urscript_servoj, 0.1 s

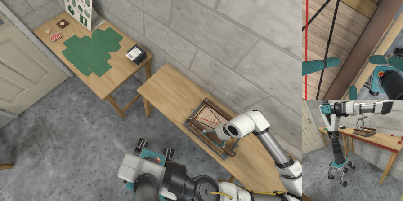R joints 83 82 -72 132 -87 96 73, 335 -292 909, 0 1 -100, -92 40 1, 61, tips 0 -33 200, 34 20 199, -33 20 200. Torso joints 285. Base. Head 20 69. Camera 108 9 1784, 34 13 -93, 34 -94 -1
servoj([1.4460, 1.4374, -1.2502, 2.2993, -1.5177, 1.6678, 1.2704])
rq_move(166)
set_thumb([0.000, -0.033, 0.200])
set_index([0.034, 0.020, 0.199])
set_middle([-0.033, 0.020, 0.200])
set_torso([0.285])
set_base([0.000, 0.000, 0.0000])
set_head([0.3419, 1.1965])

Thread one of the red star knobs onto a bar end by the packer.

servoj([1.4628, 1.5403, -1.2161, 2.2903, -1.4672, 1.6909, 1.0787])
rq_move(172)
set_thumb([0.000, -0.033, 0.199])
set_index([0.031, 0.018, 0.199])
set_middle([-0.030, 0.018, 0.200])
